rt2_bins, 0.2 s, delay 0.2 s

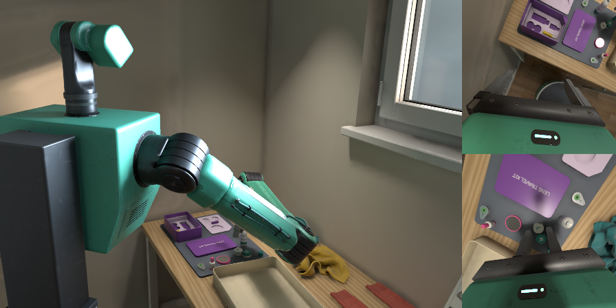R 574 -248 97, 4 21 -98, 99 -15 1, 31. L 475 140 219, 35 -24 -91, -53 -85 2, 110. Base. Camera -774 -633 812, 92 28 -28, 30 -95 2

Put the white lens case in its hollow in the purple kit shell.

0 128 128 109 128 128 129 174 128 128 128 128 128 128 0 128 128 128
